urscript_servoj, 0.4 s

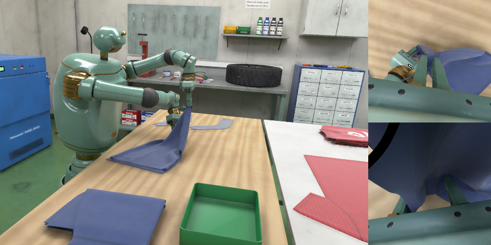R joints 96 -11 -101 75 109 -123 152, 505 57 27, 31 -34 -89, -41 -89 20, 52. L joints 126 15 -103 83 140 -102 98, 552 46 213, 9 0 -100, 2 -100 0, 11. Torso joints 231. Base. Camera 794 -1356 525, -18 94 -28, 98 20 5
servoj([1.6749, -0.1930, -1.7557, 1.3153, 1.8980, -2.1411, 2.6569]) # right
rq_move(134) # right
servoj([2.2017, 0.2631, -1.7911, 1.4476, 2.4507, -1.7863, 1.7072]) # left
rq_move(230) # left
set_torso([0.231])
set_base([0.000, 0.000, 0.0000])

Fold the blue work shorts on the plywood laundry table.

servoj([1.6746, -0.1757, -1.7589, 1.3370, 1.8865, -2.1340, 2.6618]) # right
rq_move(166) # right
servoj([2.2025, 0.2632, -1.7910, 1.4476, 2.4514, -1.7873, 1.7072]) # left
rq_move(241) # left
set_base([0.000, 0.000, 0.0001])
